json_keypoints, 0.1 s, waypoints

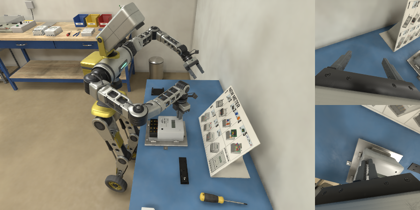R 478 -77 978, -1 0 -100, 75 -66 0, 8. L 533 304 1062, 69 -32 -65, -42 -91 0, 90. Base. Camera 589 -891 1737, -22 74 -64, 96 29 0
{"right": {"points": [478.4, -76.9, 1098.2, 467.1, -67.7, 978.3, 488.2, -86.1, 978.1]}, "left": {"points": [450.6, 342.9, 1139.6, 510.2, 254.4, 1061.9, 556.7, 354.1, 1061.8]}, "base": [0.0, 0.0, 0.000]}

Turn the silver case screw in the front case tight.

{"right": {"points": [477.8, -77.1, 1098.8, 475.7, -66.6, 978.9, 479.2, -86.8, 978.8]}, "left": {"points": [449.8, 342.2, 1139.8, 510.5, 253.9, 1062.6, 555.6, 354.2, 1061.8]}, "base": [0.1, 0.0, 0.000]}
